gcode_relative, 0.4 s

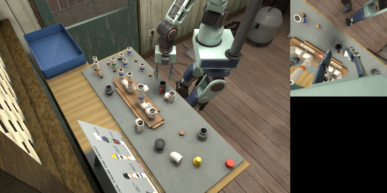R 296 253 135, 0 0 -100, -100 5 0, 58. Base. Camera 362 1001 926, 3 -61 -79, -100 -3 -1

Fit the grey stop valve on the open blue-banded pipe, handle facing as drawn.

G91 G1 X0.4 Y-1.0 Z-15.2 A0.2 B-0.2 C0.0 S58.4
